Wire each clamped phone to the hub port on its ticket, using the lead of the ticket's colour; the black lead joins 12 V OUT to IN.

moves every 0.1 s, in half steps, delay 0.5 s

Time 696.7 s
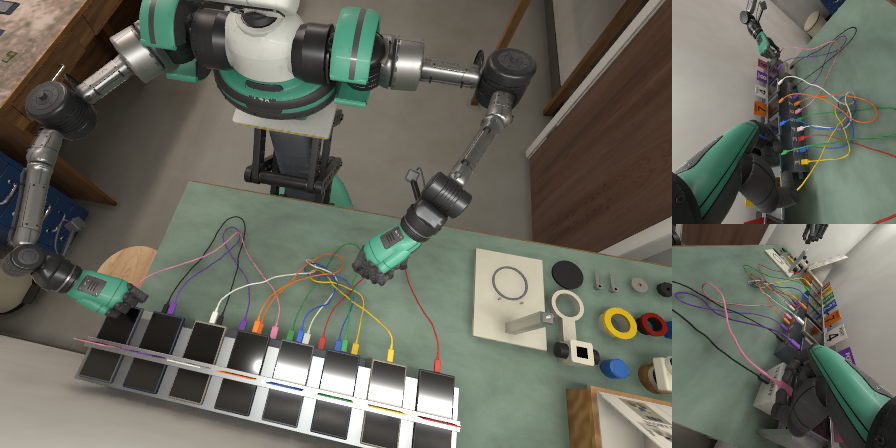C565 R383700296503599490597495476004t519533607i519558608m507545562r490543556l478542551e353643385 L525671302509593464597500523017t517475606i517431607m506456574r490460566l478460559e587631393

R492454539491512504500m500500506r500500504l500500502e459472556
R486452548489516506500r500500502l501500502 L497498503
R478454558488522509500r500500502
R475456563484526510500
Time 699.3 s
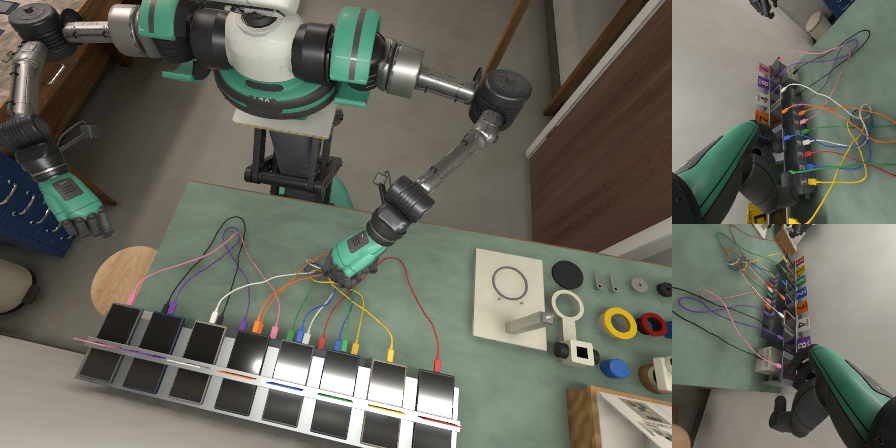C565 R371671328478593470580500440018t517524607i517569608m507544574r490540566l478539559e334632433 L510671300509593463597500523017t517475606i517431607m506456574r490460566l478460559e584634383

done
